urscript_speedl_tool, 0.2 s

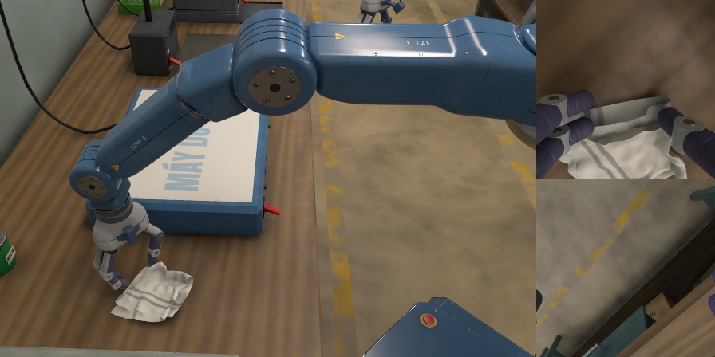R 279 607 1278, 0 100 0, -73 0 -68, 126, tips 0 -75 146, 12 74 147, -12 74 147. L -230 716 594, 6 100 5, 74 -7 67, 49, tips 0 33 145, 12 -32 147, -12 -32 146. Camera 1549, 1 65 76, 100 -1 0

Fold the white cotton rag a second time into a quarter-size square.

speedl(in_tool([0.000, 0.000, 0.000, 0.00, 0.00, 0.00]), a=5) # right
rq_move(0) # right
set_thumb([0.000, 0.000, 0.000]) # right
set_index([0.000, 0.000, 0.000]) # right
set_middle([0.000, 0.000, 0.000]) # right
speedl(in_tool([0.000, -0.003, 0.047, 0.01, 0.03, 0.00]), a=5) # left
rq_move(157) # left
set_thumb([0.000, 0.000, 0.000]) # left
set_index([0.000, 0.000, 0.000]) # left
set_middle([0.000, 0.000, 0.000]) # left
